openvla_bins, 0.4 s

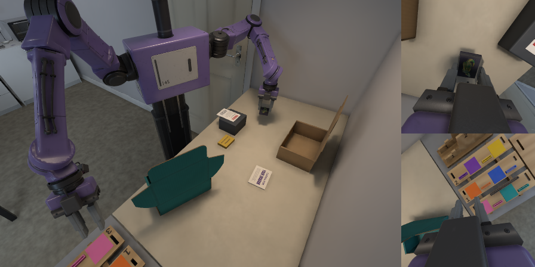R -275 239 479, 28 92 28, -88 36 -31, 30. L 358 -143 1044, 5 73 68, -92 -23 32, 48. Base. Camera 725, -6 -73 -68

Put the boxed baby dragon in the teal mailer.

128 128 128 128 128 128 81 101 167 70 127 107 108 120 128 128 128
